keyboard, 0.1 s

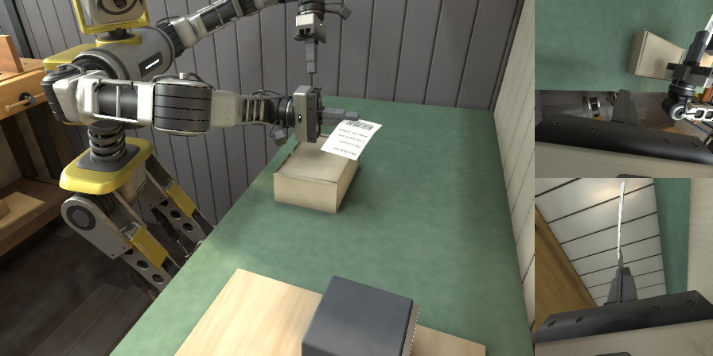R 163 325 755, 93 -1 -37, 3 100 5, 0. L 103 292 1011, -2 89 -45, -38 -42 -82, 0. Base. Camera 492, -2 52 85, 100 4 0

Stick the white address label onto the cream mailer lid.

R> a14 f5 w20 q4 x1
